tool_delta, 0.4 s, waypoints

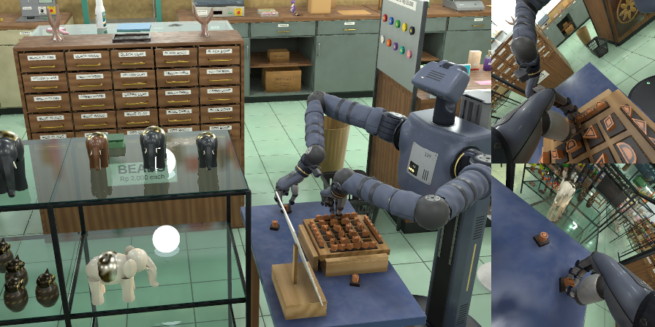R 152 1020 1905, 0 100 0, -99 0 -14, 5, tips 15 37 124, 24 59 126, 6 54 125, -10 40 62, -21 40 56. L 309 963 1734, 1 100 6, 15 6 -99, 5, tips 15 -37 124, 23 -57 125, 6 -57 125, -10 -42 56, -22 -42 51. Camera 1828, 0 41 91, 100 0 0

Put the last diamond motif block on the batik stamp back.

R500500496500500500495t501509497i499493498m500498499r500500496l500501497 L500500500500500500495t500495498i500503498m500503498r500499500l501500500
